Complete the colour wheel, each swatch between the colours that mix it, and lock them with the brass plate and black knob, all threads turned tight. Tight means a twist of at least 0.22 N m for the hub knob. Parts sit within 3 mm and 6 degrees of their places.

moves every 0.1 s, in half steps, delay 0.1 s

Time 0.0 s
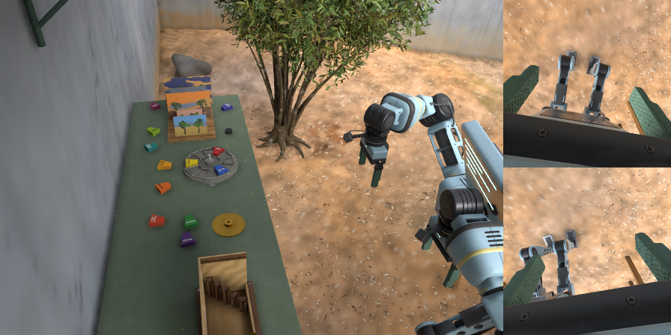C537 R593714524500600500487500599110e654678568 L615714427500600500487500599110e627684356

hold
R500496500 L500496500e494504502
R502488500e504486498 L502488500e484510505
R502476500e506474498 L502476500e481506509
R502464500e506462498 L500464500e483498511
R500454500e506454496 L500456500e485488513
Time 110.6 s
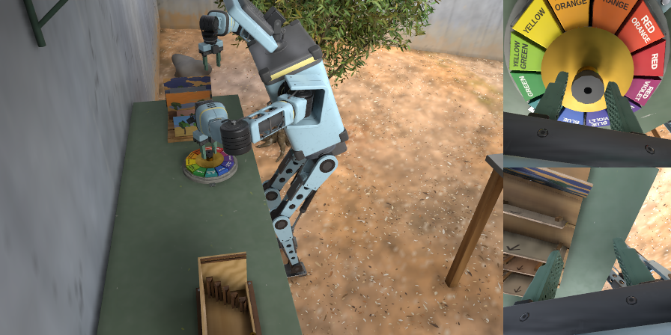C537 R448710732500600500579500562062e482679797 L451752606500600501568499573046e483684537

L500500500500384498500
L500500500500380498500
L500502500500380500500
L500500500500382500500e500500500
L500498500502380500500
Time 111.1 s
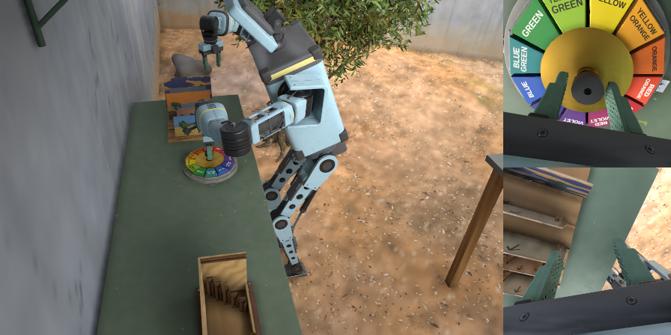C537 R448710732500600500579500562062e482679797 L451753606500600500481500598046e483686537

L500498500502380500500
L500502500500380498500e500504498
L500502500500380498500
L500500500500380500500
L500500500500380500500e500502500
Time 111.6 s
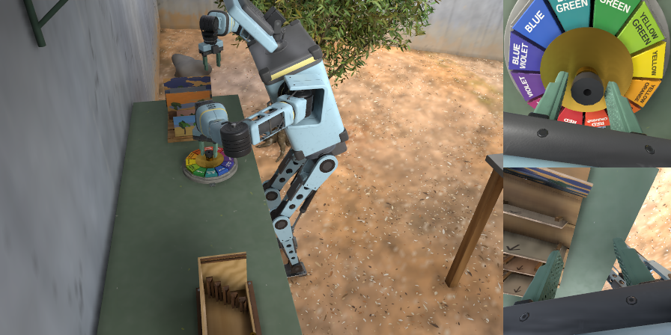C537 R448710732500600500579500562062e482679797 L451753606500600500401500516046e483687537

L500500500502380498500
L500500500502380498500
L500500500500382500500e500504500
L500500500500382500500
L500500500500380498500
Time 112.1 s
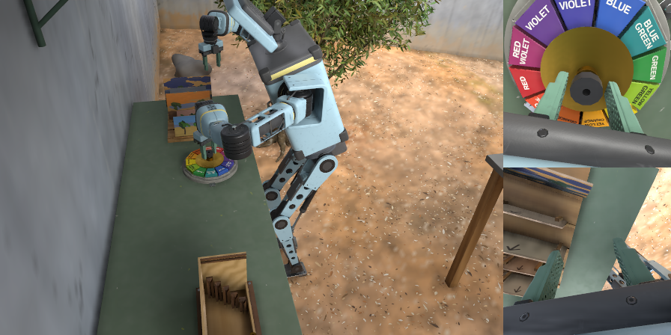C537 R448710732500600500579500562062e482679797 L451753606500600501441500419046e484688537

L500500500500380498500e500504500
L500500500500380500500
L500500500500380500500
L502502500500380498500e500504500
L500500500500382498500
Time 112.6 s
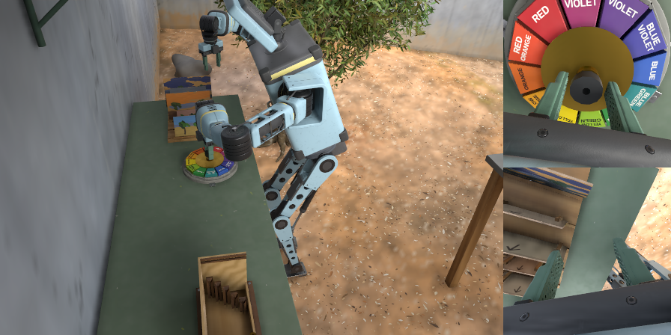C537 R448710732500600500579500562062e482679797 L451752606500600500537500407046e484690537

L500500500500382500500
L500500500500384500500e500504498
L500500500502404500500
L500500500500436500476
L500500500500488500500
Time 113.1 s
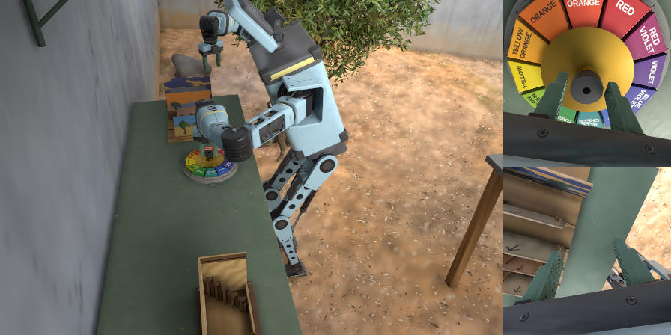C537 R448710732500600500579500562062e482679797 L451753606500600500600500495046e484691536

L500500500500538500500
L500500500500582500500e500492500
L502500500500608500500
L502500500500618500500
L502500500498620500500e498492502
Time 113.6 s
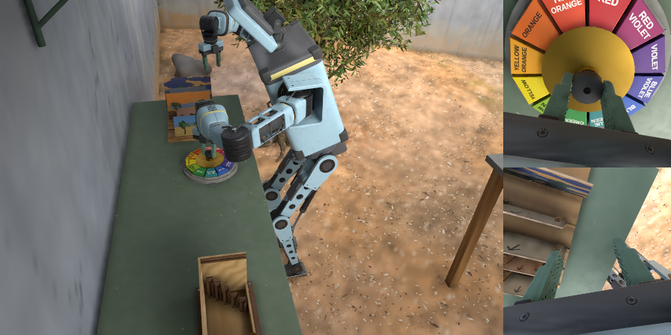C537 R448710732500600500579500562062e482679797 L451752606500600501590500456034e484690536

L502500500500620502500
L502500500500620502500
L502500500500620502500e498494502
L502500498500620502500
L502500498500618502500
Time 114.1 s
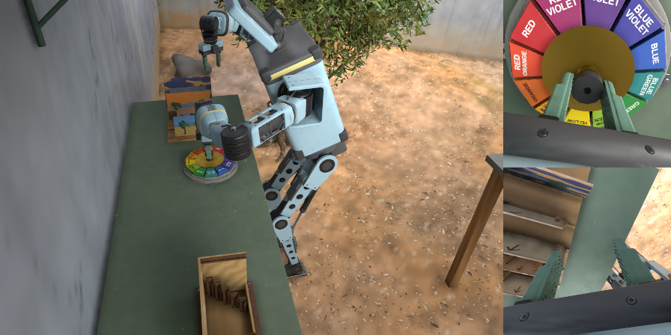C537 R448710732500600500579500562062e482679797 L451753606500600500500500400034e484689537

L502500498500618502500e500492502
L502500498500620502500
L502500498498622502500
L503500496498620502500
L503500496498618502500e500490500
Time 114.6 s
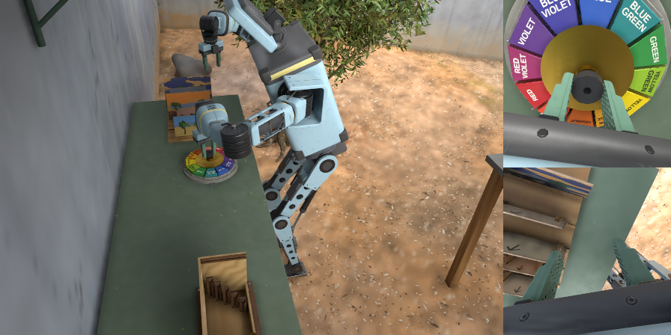C537 R448710733500600500579500562062e482679797 L451753606500600501411500455034e484688537

L501500496498620502500
L501500496498620502500
L501500496497620504500
L500500498499620504500e500490500
L500500498499620504500
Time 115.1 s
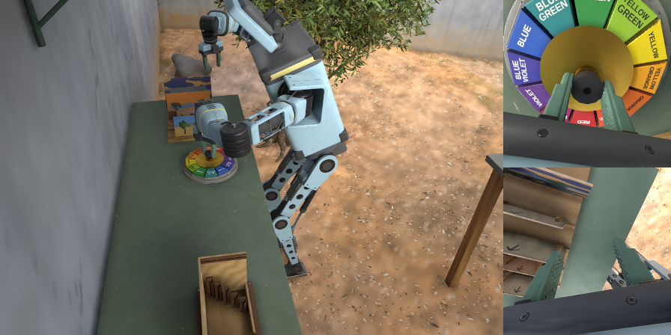C537 R448710733500600500579500562062e482679797 L451753606501600501420500560034e483687537

L500500498499618504500
L498500498500618502500
L498500498500620502500e502494498
L500500498500620502500
L500500500500614502500
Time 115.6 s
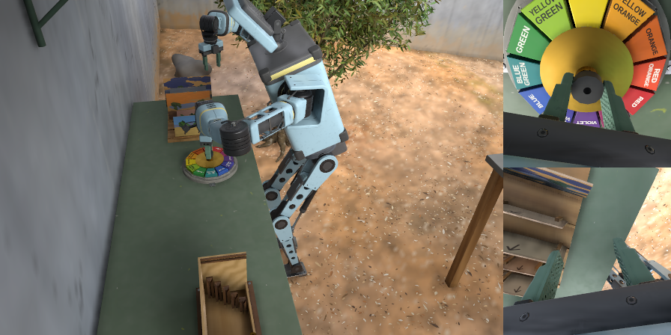C537 R448710732500600500579500562062e482679797 L452753606500600500517500598034e483685537

L500500500500596500500e500494500
L500500500500570500500
L500500500500538500500
hold
hold
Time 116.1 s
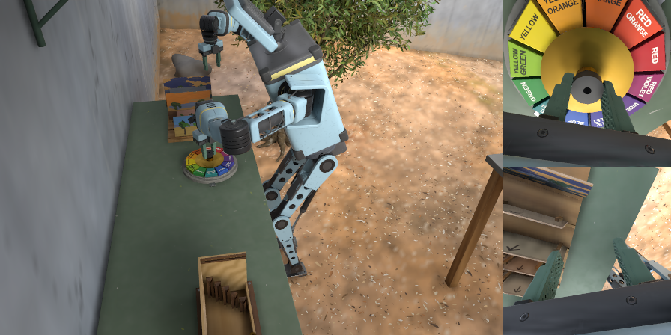C537 R448710732500600500579500562062e482679797 L451753606500600500580500560034e483684537

hold
L500500500500476500512
L500500500500448500500
L500500500502416500500
L500500500502392500500e503500496
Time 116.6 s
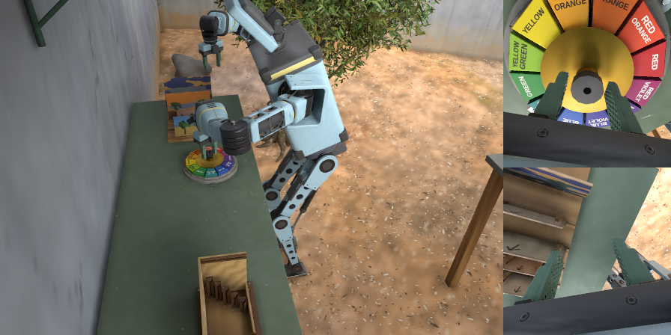C537 R448710732500600500579500562062e482679797 L451753606500600500568500573046e483684537

L500500500500382498500
L500500500500382498500
L500500500500382500500e500502500
L500500500500380500500
L500500500500380498500
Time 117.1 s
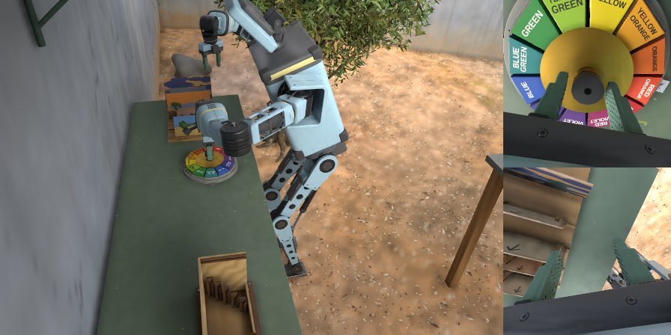C537 R448710732500600500579500562062e482679797 L451753606500600500470500595046e483685537

L500502500502380498500e503504496
L500500500502382500500
L500498500500380500500
L500500500500380498500e500504500
L500500500500380498500
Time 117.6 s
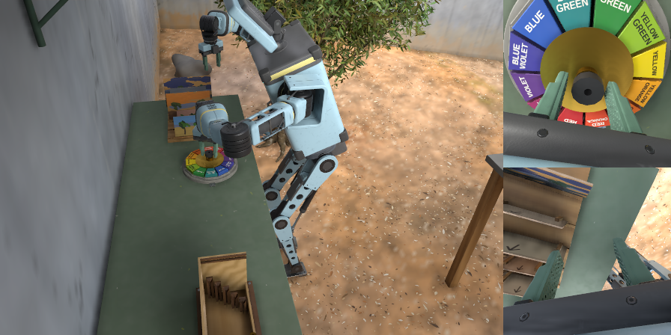C537 R448710732500600500579500562062e482679797 L452753606500600500401500516046e484687537

L500500500500380500500
L500500500500382500500e500504500
L500500500502382500500
L500500500502380500500
L500500500500380498500e500502500
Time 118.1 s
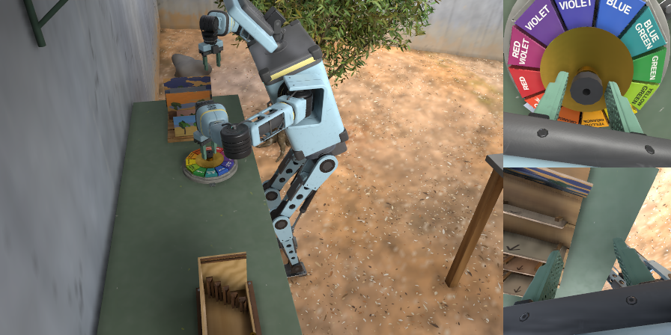C537 R448710732500600500579500562062e482679797 L451753606500600501442500418046e484688536

L500500500500380498500
L500500502500382498500
L500502500500382498500e500506500
L500500500500380500500
L500500500500380500500
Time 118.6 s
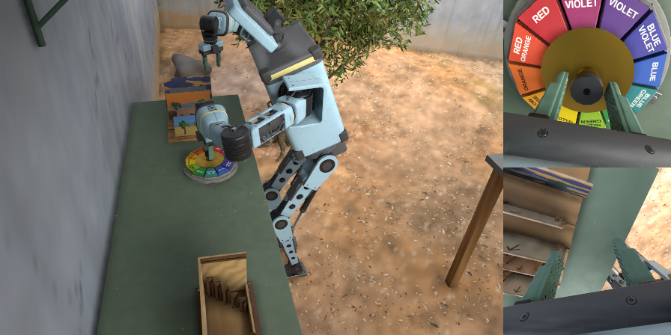C537 R448710732500600500579500562062e482679797 L451753606500600500547500412046e484690537

L500500500500382500500e500504498
L500500500500384498500
L500500500502406498500
L500500500500434500476
L500500500500486500500
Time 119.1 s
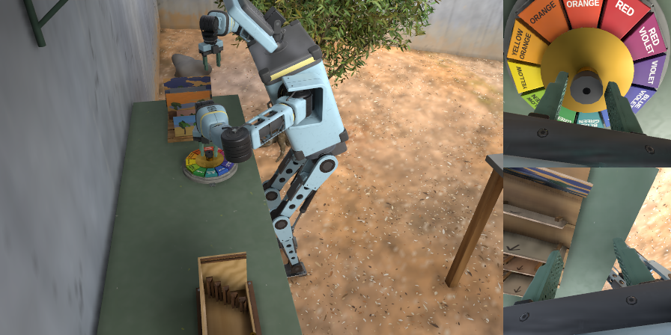C537 R448710732500600500579500562062e482679797 L451753606500600501600500495046e484691536

L500500500500538500500e500492500
L500500500500582500500
L500500500500608502500
L502500500500618502500e500492500
L502500500500620502500
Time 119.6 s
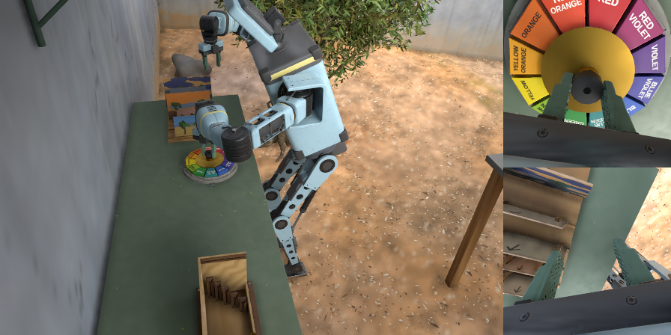C537 R448710732500600500579500562062e482679797 L451753606500600501590500456035e484691536

L502500500500620502500
L502500500500620502500e500492498
L502500500500620502500
L502500498500620502500
L502500498500620502500
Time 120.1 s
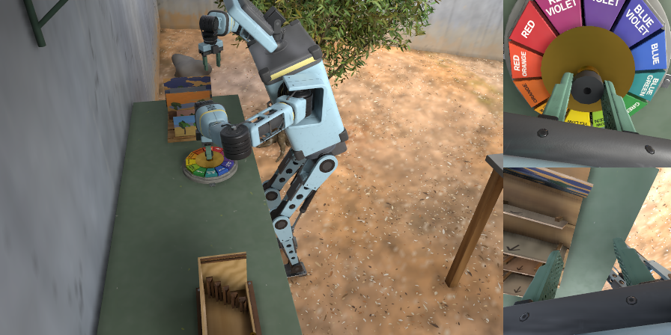C537 R448710733500600500579500562062e482679797 L451753606501600500500500400035e484689537

L502500498500620502500e500490498
L502500498500620502500
L502500498500620502500
L502500498500620502500e502494498
L502500498500620502500
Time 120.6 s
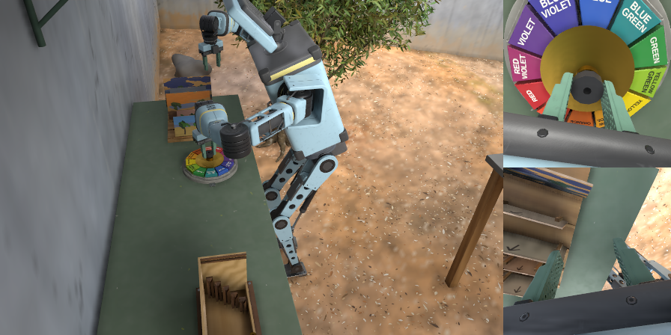C537 R448710733500600500579500562062e482680797 L451753606501600501411501455035e483688537

L501500496500620502500
L501500496499620504500e502492498
L500500498499620504500
L500500498499620504500
L500500498499618504500
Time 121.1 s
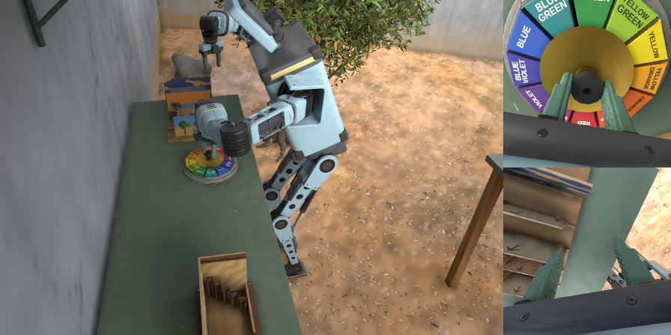C537 R448710733500600500579500562062e482679797 L451753606501600500420501560035e483686537

L500500498502618502500e502492498
L500500498502620502500
L500500498502620502500
L500500498502620502500
L500500500502616502500e502492498
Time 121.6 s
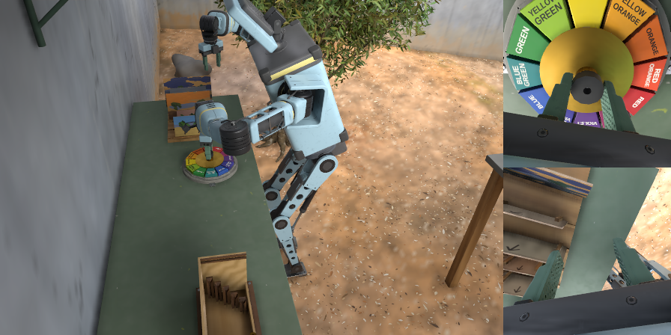C537 R448710733500600500579500562062e482679797 L452753606501600500518500598035e483685537

L500500500502596502500
L500500500500570500500
L500500500500538500500
hold
hold
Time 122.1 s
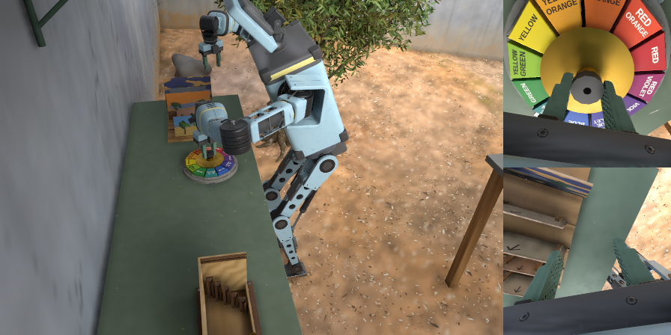C537 R448710732500600500579500562062e482679797 L451753606500600500580500560035e483684537

L500500500500474500511
L500500500500446500500
L500500500500416500500
L500500500500394500500e500500500
L500500500502384500500
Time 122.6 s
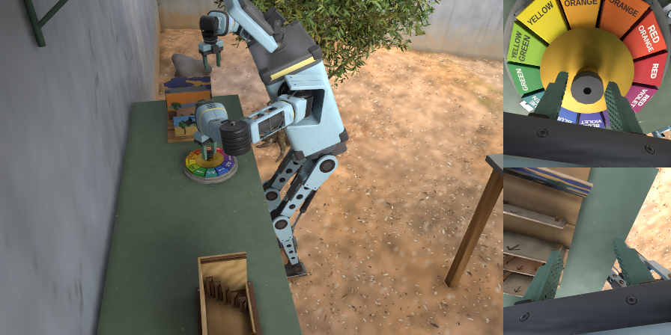C537 R448710732500600500579500562062e482679797 L451753606500600500554500584046e483685537

L500500500502382500500
L500500500500380498500e500502500
L500500500500380498500
L500500500500380500500
L500502500500382498500e500504498
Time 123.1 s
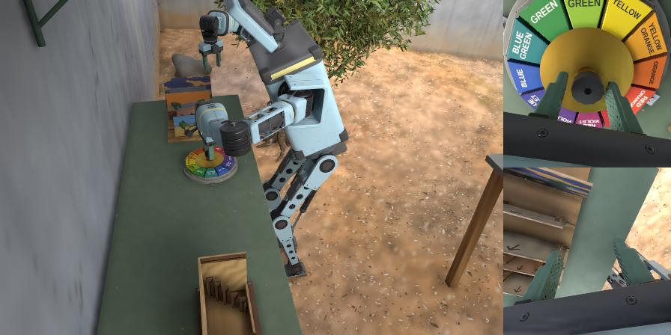C537 R448710732500600500579500562062e482679797 L451753606500600500450500587046e483686537

L500498500502380500500
L500498500502380500500
L500500500500380500500e500502498
L500502500500380498500
L500500500502382498500
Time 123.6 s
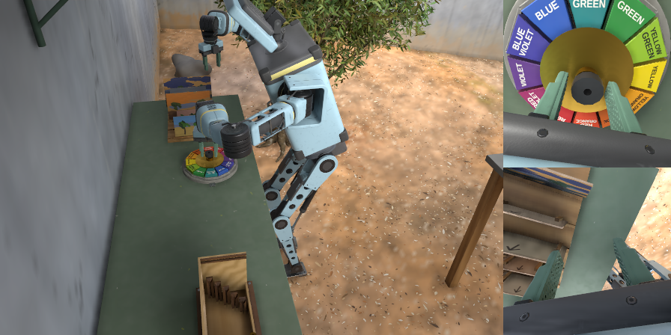C537 R448710732500600500579500562062e482679797 L451753606500600500400500494046e484687537

L500500500502380498500e502504498
L500500500500380500500
L500500500500380500500
L500500500500382498500e500504500
L500500500500380498500
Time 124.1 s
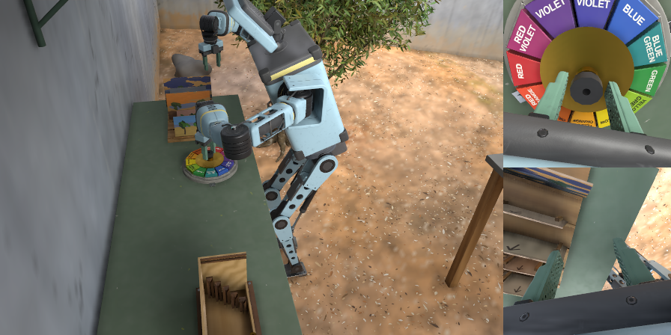C537 R448710732500600500579500562062e482679797 L451753606500600501461500408046e484689536

L500500500500380500500
L500500500500382500500e500504500
L500500500500380498500
L500500500502380498500
L500500500500382500500e500504502
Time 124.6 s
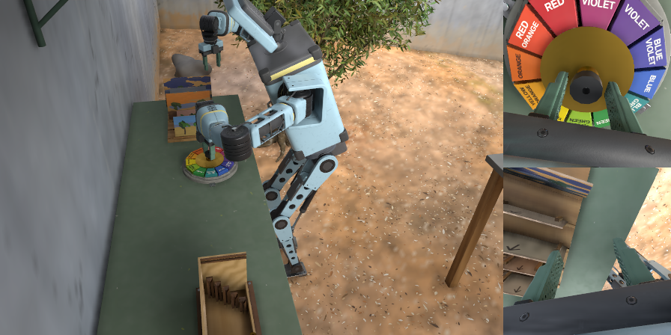C537 R448710732500600500579500562062e482679797 L451753606500600500565500424046e484690536

L500500500500384500500
L500500500500406500500
L500502500500434498476
L500500500500488500500
L500500500500538500500e500492498
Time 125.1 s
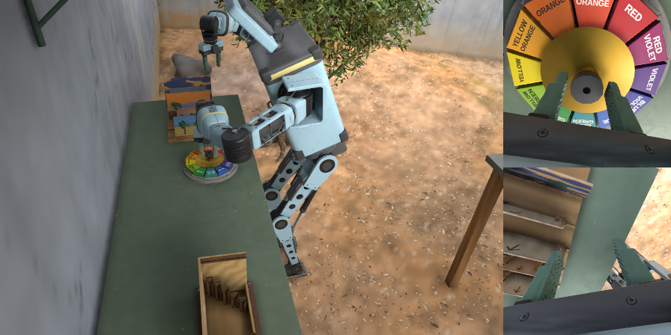C537 R448710732500600500579500562062e482679797 L451753606500600500600500504042e484692536

L500500500500582500500
L500500500500608502500
L502500500500618502500e500492500
L502500500500618502500
L502500500500620502500
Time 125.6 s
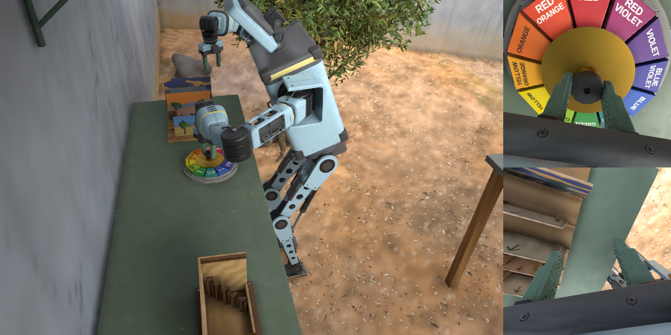C537 R448710732500600500579500562062e482679797 L451753606500600500578500437035e484690537

L502500500500620502500
L502500500500620502500e500490498
L502500498500620502500
L502500498500620502500
L502500498500620502500e503492496
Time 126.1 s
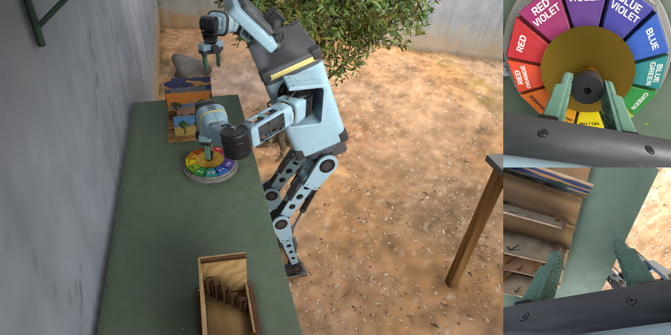C537 R448710733500600500579500562062e482679797 L451753606500600500478500402035e484689537

L502500498500620502500
L502500498498620502500
L502500498498618502500
L503500496500620502500e500490502
L501500496499620504500
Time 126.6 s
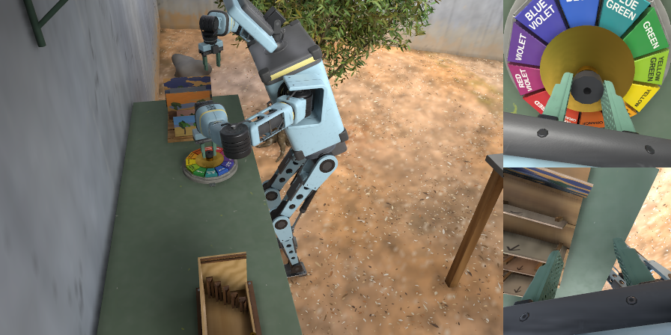C537 R448710732500600500579500562062e482679797 L451753606501600501403501476035e483688537

L501500496499620504500
L500500498499618504500
L500500498499620504500e500492500
L500500498499620504500
L500500498502620502500
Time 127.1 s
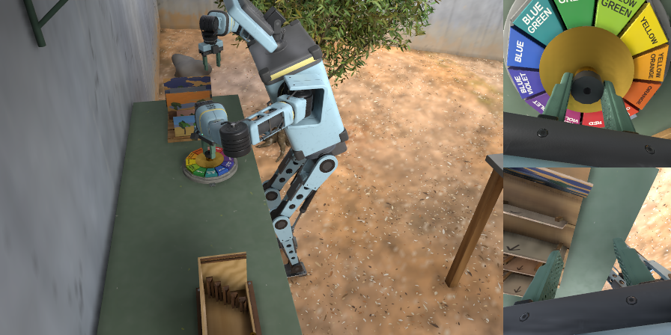C537 R448710732500600500579500562062e482679797 L452753606501600500435501576035e483686537

L498500498502620502500e502494498
L498500498502620502500
L498500498502620502500
L500500500502614502500e502494498
L500500500500594502500
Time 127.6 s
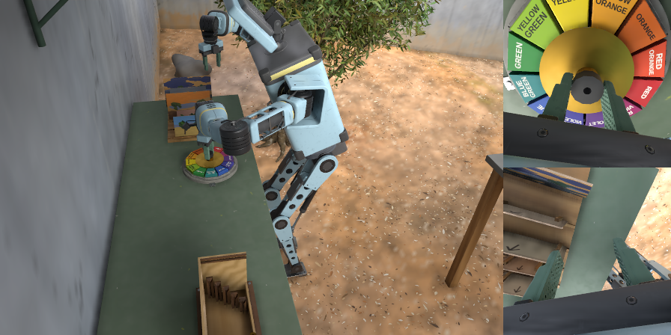C537 R448710733500600500579500562062e482680797 L452753606501600500539500592035e483685537

L500500500500570502500
L500500500500538502500
hold
hold
L500500500500478500511
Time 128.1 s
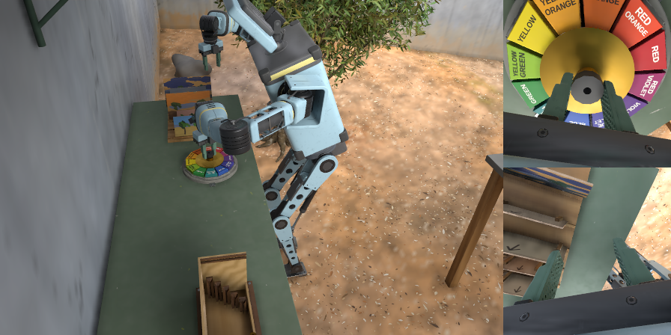C537 R448710732500600500579500562062e482680797 L451753606500600500580499559035e483684537

L500500500500452500500
L500500500500422502500
L500500500500402502500e502498498
L500500500502392500500
L498498500502390500500
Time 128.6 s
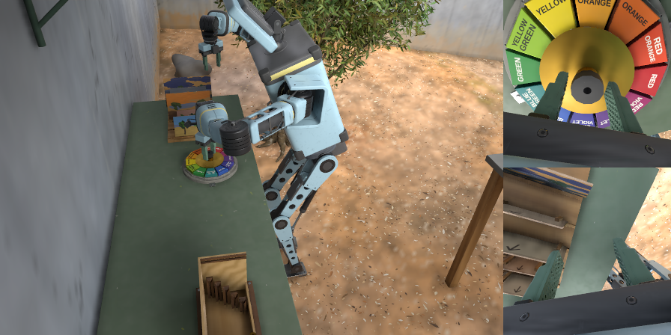C537 R448710732500600500579500562062e482679797 L452753606500600500540500592046e483685537

L500500500500390498500
L500500500500390498500e498500502
L500500500500390498500
L500500500500390500500
L500500500500390500500
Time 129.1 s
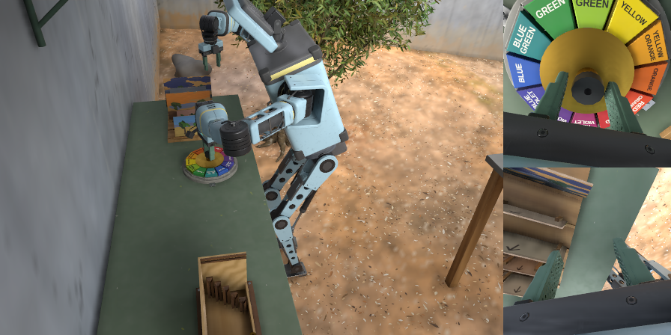C537 R448710732500600500579500562062e482679797 L451753606500600500443500582046e483686537

L500500500502390500500e502500498
L500500500502392500500
L500500500500390498500
L500500500500390498500
L500500500500390500500e500502500
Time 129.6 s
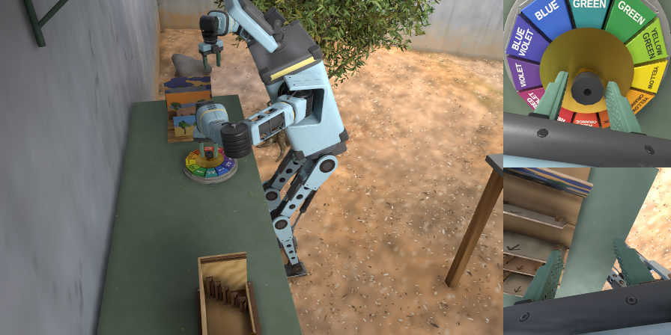C537 R448710732500600500579500562062e482679797 L451753606500600500400500494046e484687537

L500500500500390500500
L500500500500394500500
L500500500500412500500
L500500500502440500476e500498502
L500500500502490500500
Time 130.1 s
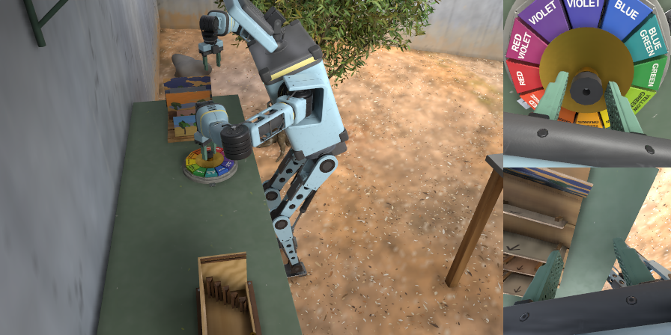C537 R448710732500600500579500562062e482679797 L451753606500600500447500415046e484689537

L500500500500538500500
L500500500498580500500
L500500500498606502500
L500500500498616502500e498492502
L500500500498618502500
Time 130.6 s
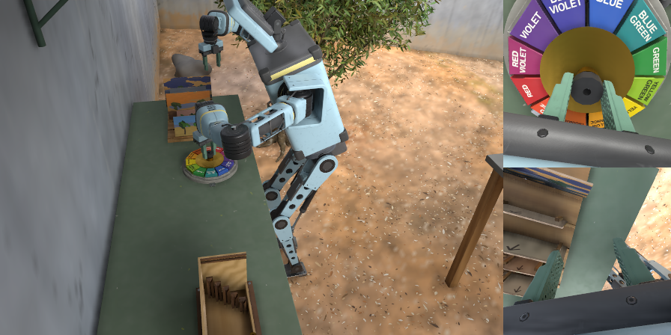C537 R448710732500600500579500562062e482679797 L451753606500600501418501443034e484688537

L500500500498618502500
L500500500500612502500e500492500
L500500500500590502500
L500500500499566504500
L500500500499554504500
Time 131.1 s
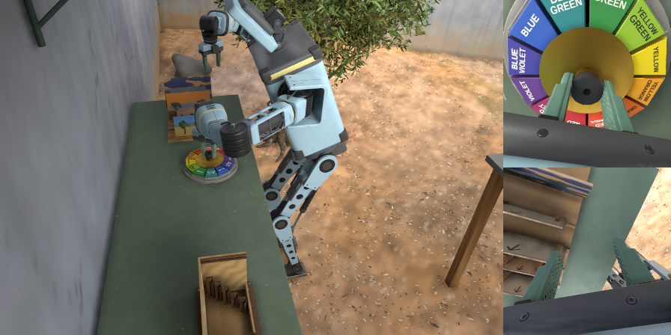C537 R448710732500600500579500562062e482679797 L451753606501600501408501539034e483686537

L500500500500552502500
L502500500500552502500
L502500500502552502500
L502500500502552502500e502492498
L502500500502552502500
